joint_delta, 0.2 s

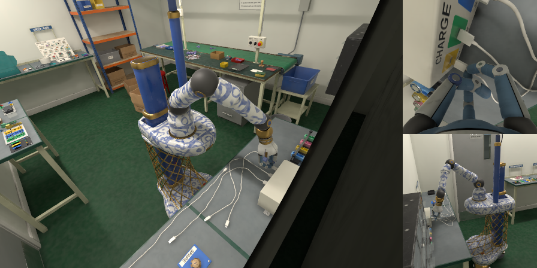R joints 21 49 50 114 100 -37 89, 536 138 51, 30 3 -95, -94 14 -30, 12, tips 0 28 103, 7 -1 137, -7 -1 136. Torso joints 523. Base. Camera 724 -497 759, -56 54 -63, 73 68 -7

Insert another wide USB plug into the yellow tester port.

R499505500490504497491499t500500499i487500493m515497490
